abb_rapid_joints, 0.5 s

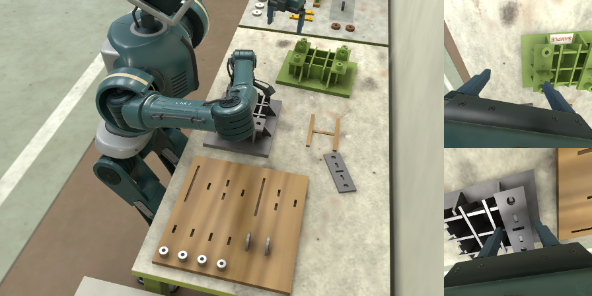R joints 107 16 -98 120 -78 79 102, 301 -4 945, 0 0 -100, 0 -100 0, 68. L joints 0 115 2 108 -66 85 -94, 360 440 1019, -1 1 -100, 93 -36 -1, 110. Torso joints 344. Base. Camera 500 -1037 1875, -17 68 -71, 97 25 0
T_ROB_R: MoveAbsJ [106.8,16.5,-98.0,120.3,-77.6,79.2,101.7], vmax, fine, tool0;
T_ROB_R: g_MoveTo 67.6;
T_ROB_L: MoveAbsJ [0.1,114.9,1.7,108.3,-66.0,84.5,-93.8], vmax, fine, tool0;
T_ROB_L: g_MoveTo 110.0;
Set_torso [344.2];
Set_base [0.0,0.0,0.0];

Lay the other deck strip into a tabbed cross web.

T_ROB_R: MoveAbsJ [108.8,19.8,-97.2,109.5,-73.8,83.6,101.4], vmax, fine, tool0;
T_ROB_R: g_MoveTo 75.6;
Set_base [-0.1,0.0,0.0];
